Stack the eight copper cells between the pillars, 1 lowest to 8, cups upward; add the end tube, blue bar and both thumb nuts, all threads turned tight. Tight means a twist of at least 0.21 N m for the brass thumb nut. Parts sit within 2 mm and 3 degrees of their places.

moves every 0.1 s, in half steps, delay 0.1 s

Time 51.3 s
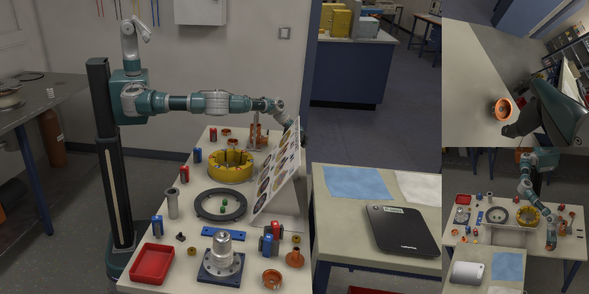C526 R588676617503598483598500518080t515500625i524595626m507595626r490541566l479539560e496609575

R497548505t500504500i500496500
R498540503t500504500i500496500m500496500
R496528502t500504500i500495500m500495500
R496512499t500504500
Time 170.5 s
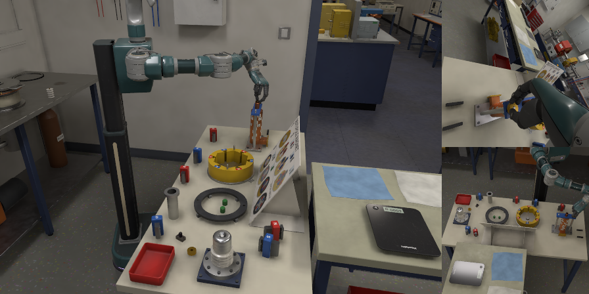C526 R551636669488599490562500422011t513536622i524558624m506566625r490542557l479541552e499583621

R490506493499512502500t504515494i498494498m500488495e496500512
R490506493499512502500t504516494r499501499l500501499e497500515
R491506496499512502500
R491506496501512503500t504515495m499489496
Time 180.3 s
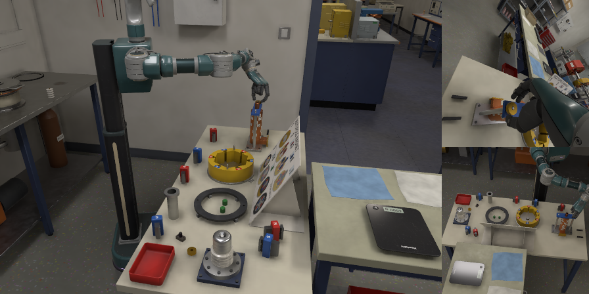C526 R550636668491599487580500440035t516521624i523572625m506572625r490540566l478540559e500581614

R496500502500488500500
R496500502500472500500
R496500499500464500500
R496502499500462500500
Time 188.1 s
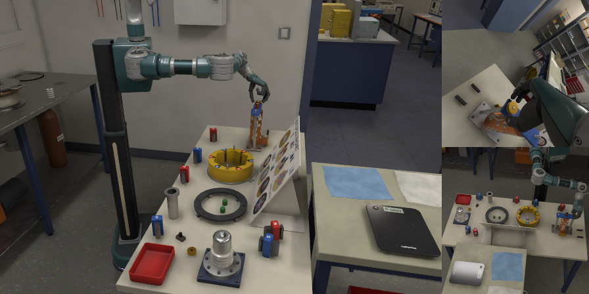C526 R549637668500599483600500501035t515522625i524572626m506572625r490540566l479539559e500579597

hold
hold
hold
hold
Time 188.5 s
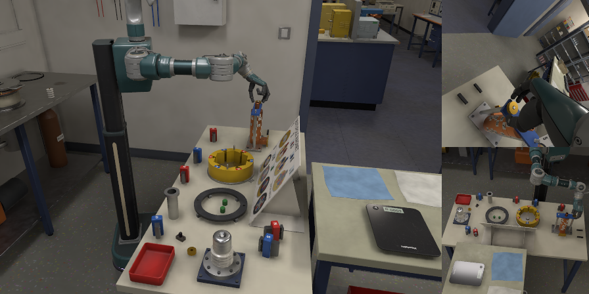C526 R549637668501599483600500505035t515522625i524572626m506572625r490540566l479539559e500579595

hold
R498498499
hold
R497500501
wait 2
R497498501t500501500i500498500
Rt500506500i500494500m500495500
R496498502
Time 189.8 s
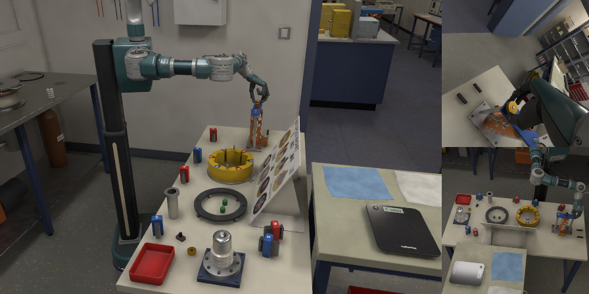C526 R549637668501599483600500505024t515527625i524566626m506566626r490540566l479539559e500579595

Rt501514496i499492498m500495498r500500499l500500499
Rt502525493i498487496m500491496r500500497l500500497
Rt502523493
Rt503522493i498487496m500490496r500500497
Rt503522493r500500497l501501498
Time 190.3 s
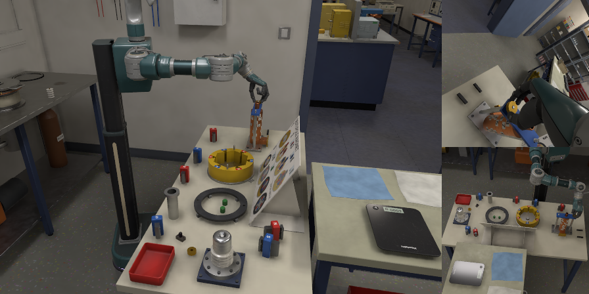C526 R549637668501599483600500505021t514529624i524565626m506565625r490540562l479539556e500579595

Rt503523493i498486496l501501498
R498498503500506500500t503524492r500500497l500501498
R498498503500518500500i497486495m499489495r500500497l500500498
R498500503500526500500t504525491l500500498
R499500502500528500500i497485495r500501497l500501498
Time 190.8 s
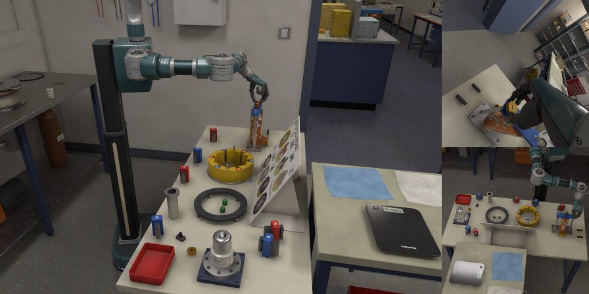C526 R549637668499599483600500497020t513529624i524564626m506565625r490540559l479540554e500580597

R499498502498528499500t507527490m500488495l500501498
R498498499498528499500t509530488i498484494m500487494
R498498499498530499500t510529488r499501499e501496530
R498500499500530500500t511529489
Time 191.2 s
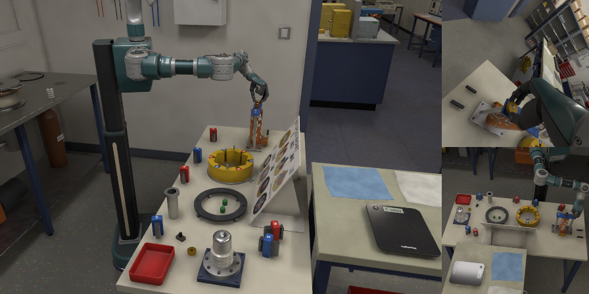C526 R549637668496599484597500477019t510530624i525563625m506565624r490541557l478541552e501581602

R500500500500524500500t511527490i496485495r500502499
R497504501500516500500t506521492i496487496m500488496
R496504499498512499500t507523490i497487495m500488495
R496504499498510499500
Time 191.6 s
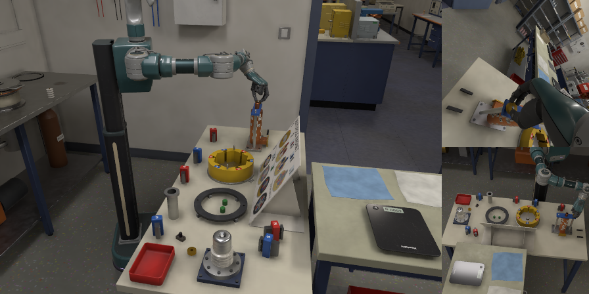C526 R549637668493599485592500462012t510535622i524561625m506564624r490543556l478541551e501580607

R496504499500510500500
R496504499500510500500
R496504499499514502500
R496502499499522502500
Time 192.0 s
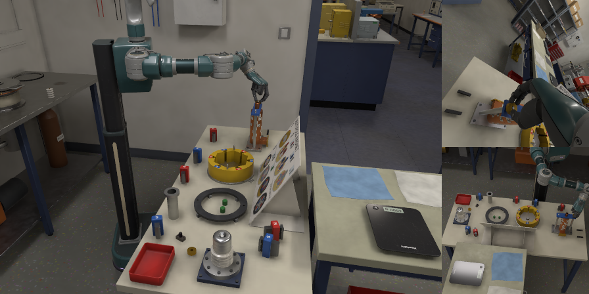C526 R550637668493599485589500455012t510536622i525560625m507564624r490543556l478541551e501581609

R495502497500522500500
R494502498500516500500
R494502498500512500500
R494502498499510502500
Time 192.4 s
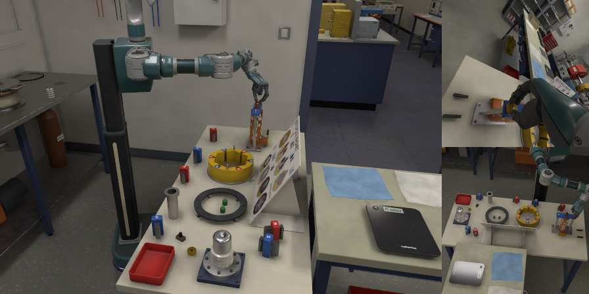C526 R550637668491599486583500444010t508536622i525559624m507565624r490543556l478541551e500582612

R492504497499510502500
R492504497499510502500
R492504497499510502500
R492504497501510503500e500498514
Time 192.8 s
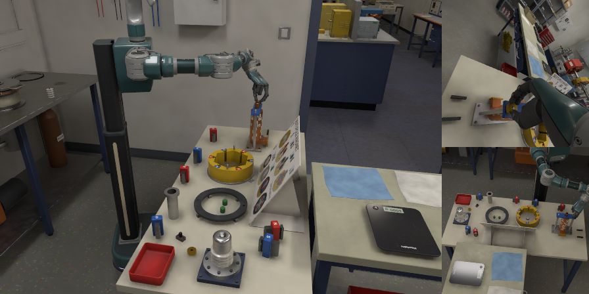C526 R550637668490599486579499438010t508536622i525558624m508565624r490543556l478541551e500582614

R492504497502510501500
R492504497500510500500
R492504497499510502500
R492504497499510502500
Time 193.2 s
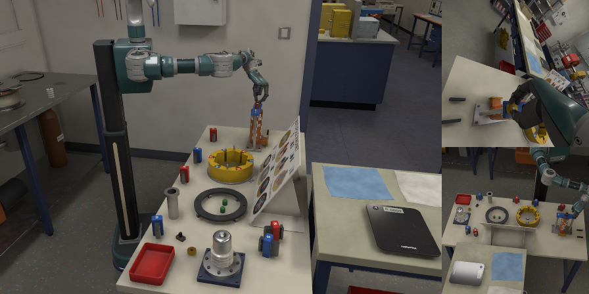C526 R550637668490599488574499433010t508537622i525558624m508565624r490543556l478541551e500581616

R492504497499510502500
R491504496501512503500
R496498499500498500500
hold
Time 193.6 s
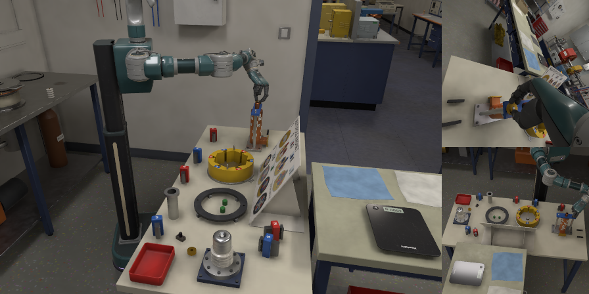C526 R550637668489599488570500428009t507537622i525558624m508565624r490543556l478541551e500582618

hold
R497500498500502500500
hold
R497498501500500500500
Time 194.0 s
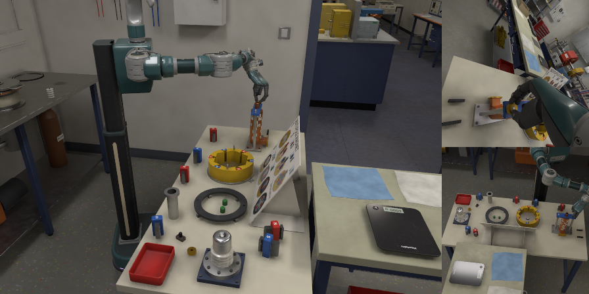C526 R550637668490599488572499431010t508537622i524558624m508565624r490543556l478541551e500582617

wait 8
Rt509518493i498493498m498489496r499500501
Rt508506499i499501500m499496499r500498503l501499503
Rt507491502i500510501m499504500r500499505l501498507
Rt507485503i500514502m499507501r500498505l500499505
Rt505483502i500514502m499508501l500499503
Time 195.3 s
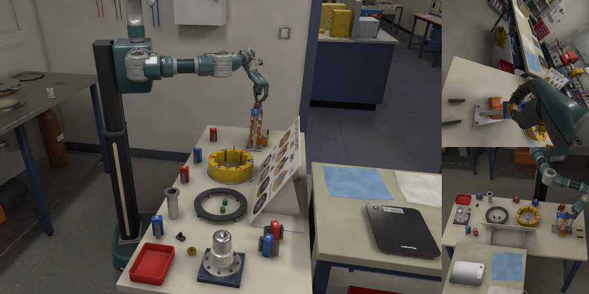C526 R550636668490599488572499431012t511536622i524560624m507565625r490542559l479540554e500582617

Rt503485502i500507501m500504501r500500502l500500502
Rt501495500i500502500r500500502
Rt499501500i500499500r500500502l500500502
Rr500500502
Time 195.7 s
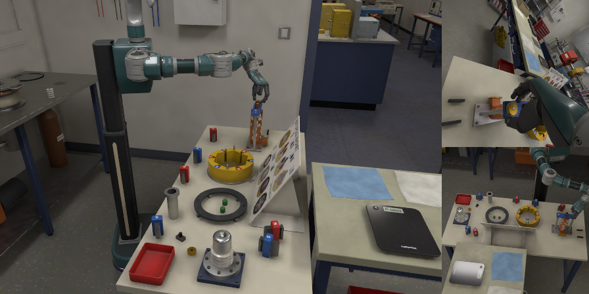C526 R550636668490599488572499431038t516519625i524573626m506572626r490541563l479539558e500582617

Rr500500502
R497500501500492500500
R496500499500478500500
R496500499499468502500r500499501
R496500499499464502500
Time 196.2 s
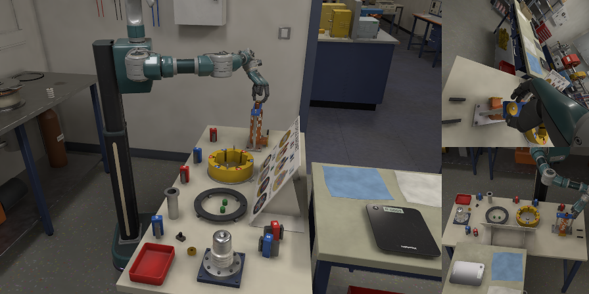C526 R550637668490599487577499436035t515521625i524572626m506572626r490541565l478539559e500581615

R494502501500462500500
R494502501502464501500
R494500501502464501500
R496500502500462500500
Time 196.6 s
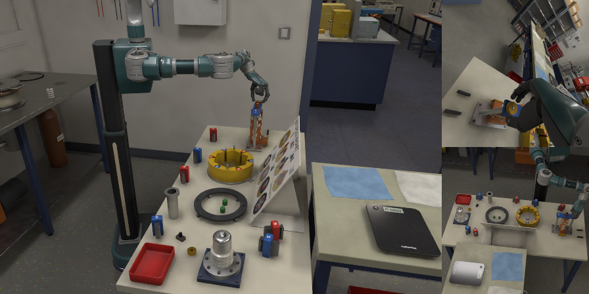C526 R550637668494599485591500459035t515521625i524572626m506572626r490540566l478539559e501581608

R496500502500462500500e500492471
R496500502500464500500
R494500501502464501500
R494502501501464503500
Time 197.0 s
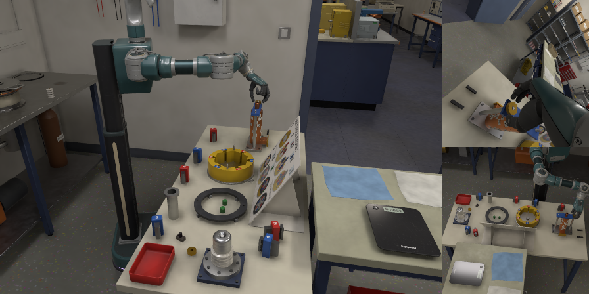C526 R549637668498599483599499486035t515521625i524572626m506572626r490540566l478539559e501579601

R494500501499472502500
R496500502500486500500
hold
hold
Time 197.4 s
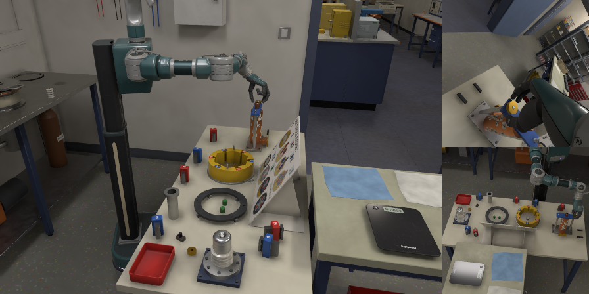C526 R549637668501599483600500505035t515521625i524572626m506572626r490540566l478539559e500579595

hold
Rt500506500i500493500m500494500
hold
R496498502i500493500m500494500
Rt500505500i500493500
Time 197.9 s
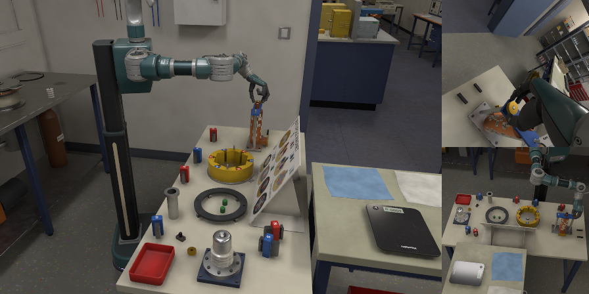C526 R549637668501599483600500505027t515525625i524567626m506568626r490540566l478539559e500580595

Rt500506499i499496499m500496499
Rt501517495i498491497m500491496r500501498l501500498
Rt503526491i498487495m499487494r500500497
Rt502520493i498489496m499489495r500500497l501500497
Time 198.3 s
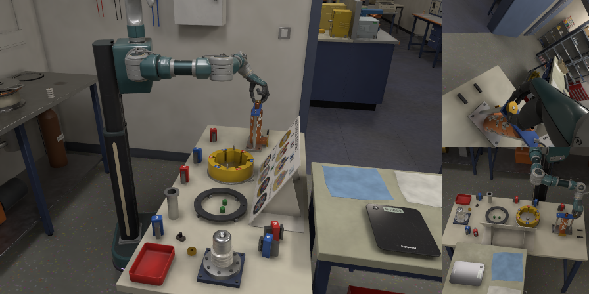C526 R549637668501599483600500505023t515528625i524565626m506567626r490540566l478539559e500579595

Ri498489496r500500497
Rt503521493i498488496m500489496r500500497l501500498
R499496502500506500500t504524492i498487496m500488495r500500497l500500498
R499496502500518500500t504527490i498486495m500486494r500500497l500500498
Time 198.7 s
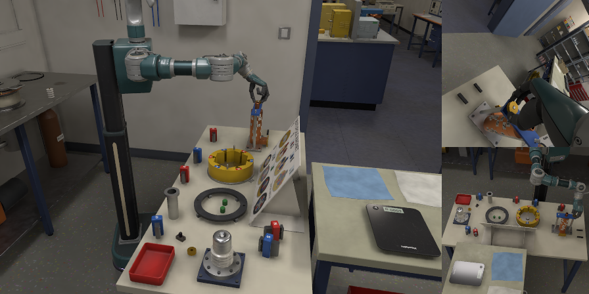C526 R549638668501599483600500505021t514528624i524564625m505566625r490540562l479539556e500580595

R499496502498526499500t504528489i497486495l500500498e502498528
R499496502498528499500t505529489i497484495m500485494r500501497l500501498
R499496502498530499500t507529489l500501498
R498498499500530500500
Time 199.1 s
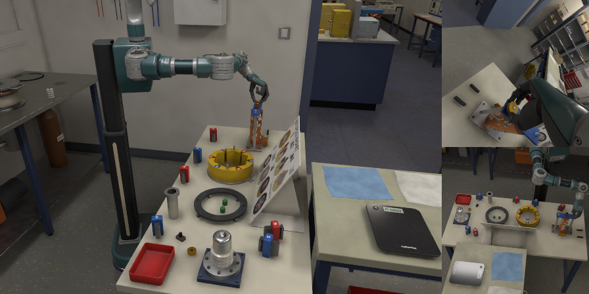C526 R549637668498599483599500490020t511529624i524563625m506566625r490540559l479540553e501579600

R498498499500528500500t509529489m499484494r499501499l500501499
R498498499498528499500
R497498501498530499500
R497504498500530500500t504522491i497487495m499487494r500501499l500501499e500504529
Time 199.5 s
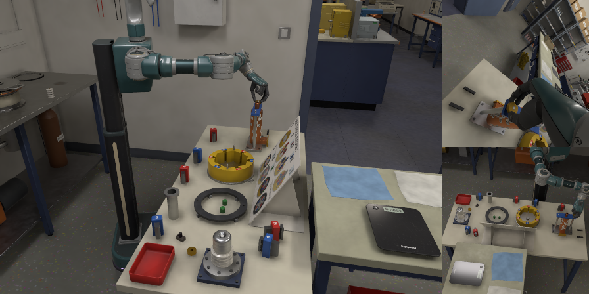C526 R550636668495599484595500469013t514534623i525561625m506564625r490541557l478541552e501580605

R497506498500528500500
R495504497497528501500
R494504498497528501500
R494504498499528502500
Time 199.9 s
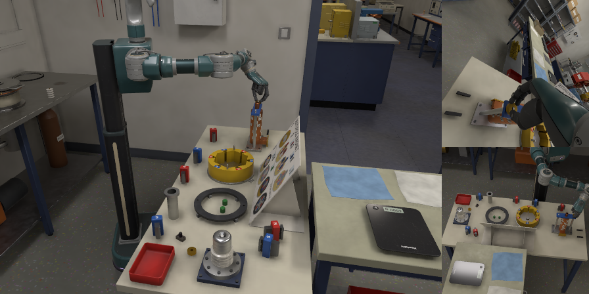C526 R550636668492599486587500450011t511534623i524558624m506564625r490542556l478542551e501581611

R492504497500530500500
R493506495499530502500
R492506497499524502500
R491506496499518502500
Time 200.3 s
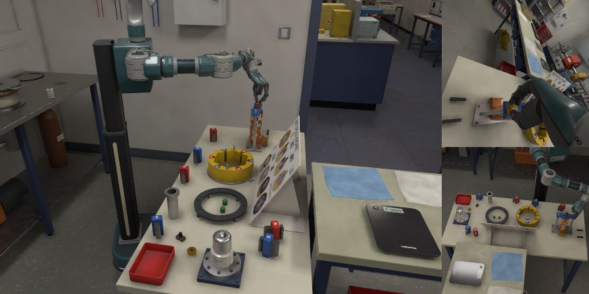C526 R551636668489599488574500433010t509536622i524556624m507564625r490542556l478542551e500582616

R489506495499512502500
R496498499500496500500
hold
hold
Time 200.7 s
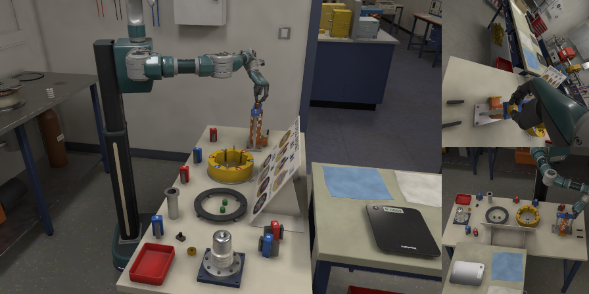C526 R551636668489599488570499429009t508536622i524556624m507564625r490542556l478542551e500583618

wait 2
Rt508519492i498494497m499488495r500501500
R497496498t507506498i500503500m500497498r500500503l501498502
Rt506487502i501516502m500509500r500499504l501498506
R497494498t506478503i501520502m500515501r500498508
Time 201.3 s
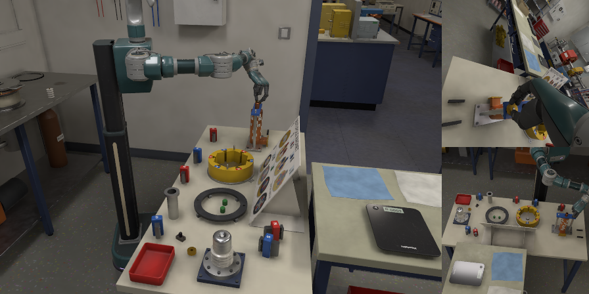C526 R551636668489599488571499430010t509536622i524557623m506564625r490543557l478542551e500583618

R498482499t503477502i500520501m500516501r500499504l500499504
R499470497t501487501m500509501
R506462480i499505500r500500502l500500502e501474484
R514462459501502498500i500501500e504460469
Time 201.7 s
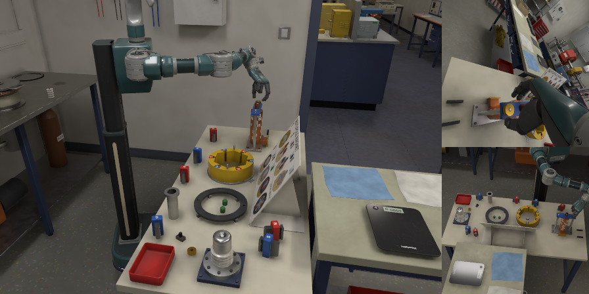C526 R551633668489599488571499430050t515514624i524579625m506580625r490541563l478539557e500581617

R520462429502506497500m500499500e505464443
R520464407504508498500r500500502l500500501e503470422
R517472395504510498500t500501500e499468414
R510484390501510498500e491466411
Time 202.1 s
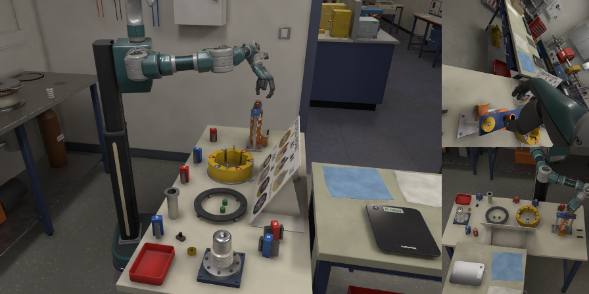C526 R555625654490599490569500427051t515513625i524580625m506580626r490541565l478540559e500573605

R498496390501512498500l501499501e487468413
R489506393501514498500e483482413
R481514394501516498500e480498413
R478520395499516497500e477510416
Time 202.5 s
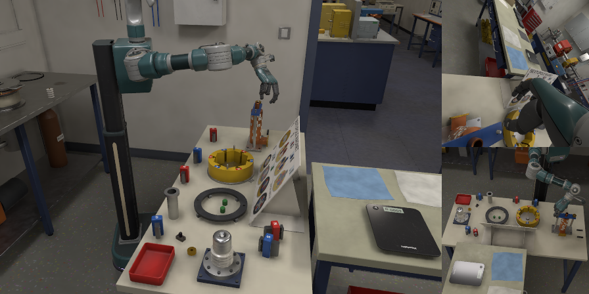C526 R555624630491599493562500421051t515514625i524580625m506580626r490541566l479539560e497567585

R474526397499518497500e472514417
R468530398500518500500e468516420
R467530400500518500500e462514421
R467532400501518498500
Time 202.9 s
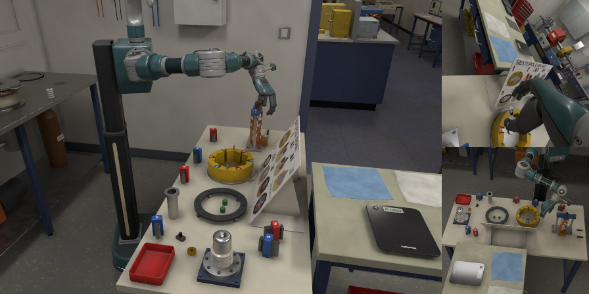C526 R549629607491599495551500414051t515514625i524580625m506580626r490541566l479539560e491569567

R466534401499518497500
R463534402498518499500
R462534403498518499500
R462536403501518498500e447514439
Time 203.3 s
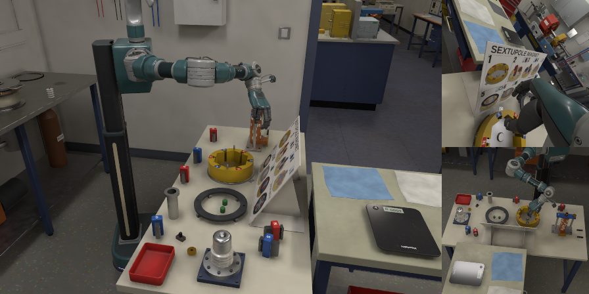C526 R542637586492600496539499408051t515514625i524580625m506580626r490541566l479539560e481573551

R462534403501518498500
R459532404499518497500
R459532404498520499500
R459532404500520500500
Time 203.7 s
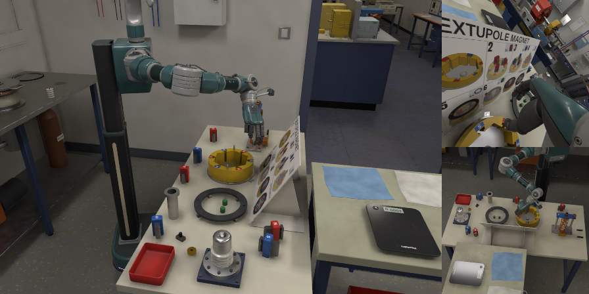C526 R534645565493600498527500404051t515514625i524580625m506580626r490541566l479539560e469576539

R461532402499520497500
R456530402499518497500
R455528403499518497500
R454528405499520497500
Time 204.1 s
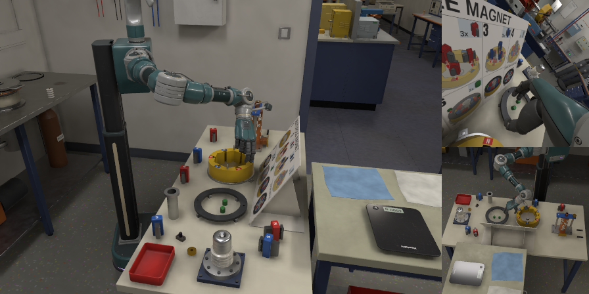C526 R525652544494600499512500401051t515514625i524580625m506580626r490541566l479539560e456580530

R454528405499520497500
R452526404499518497500
R449526404498518499500
R448526406498518499500
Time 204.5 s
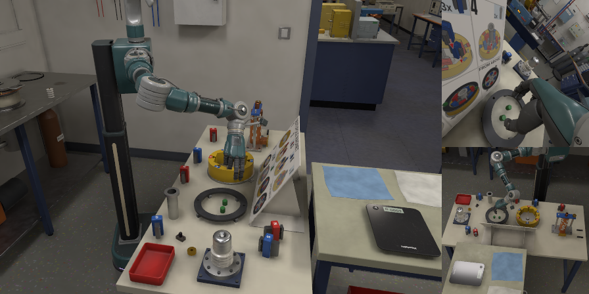C526 R516658523496600500498500400051t515514625i524580625m506580626r490541566l479539560e443582524

R447526408499518497500
R447524408499518497500
R447524408498518499500
R446524409498518499500
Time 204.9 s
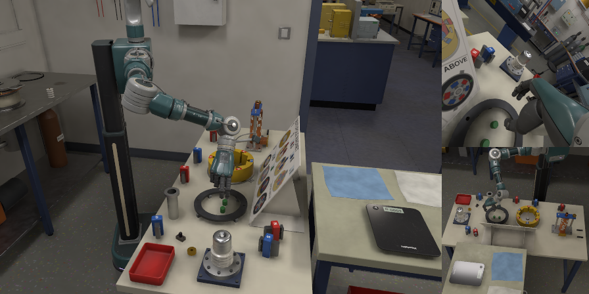C526 R504664502497600500485500401051t515514625i524580625m506580626r490541566l479539560e433583521

R444524408499516497500
R443524407499516497500
R443524410499516497500
R443526410498516499500
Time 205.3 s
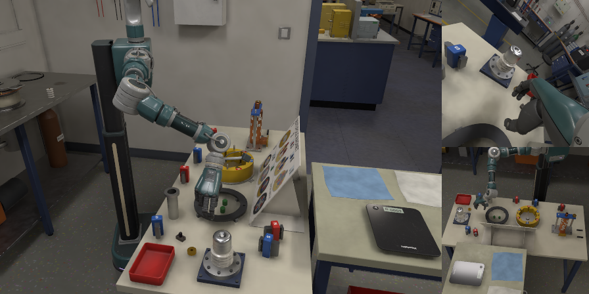C526 R493670482498600501472500404051t515514625i524580625m506580626r490541566l479539560e428582521

R445526414498516499500
R451526420498516499500
R462522439497512498500
R475518463498506499500
